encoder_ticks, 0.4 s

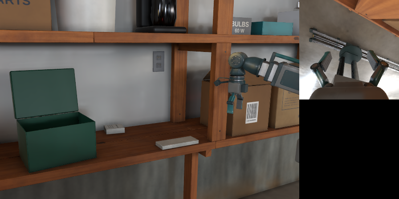R joints -31 106 13 13 0 -106 4, 451 240 180, 0 0 -100, 45 -89 0, 96. Torso joints 475. Base. Camera -512 1120 485, 89 -42 -20, -43 -90 1
1696,3253,13,13,2048,845,2093,96,475,0,0,2048

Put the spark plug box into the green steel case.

1695,3253,13,13,2047,844,2093,96,475,-2,111,2048
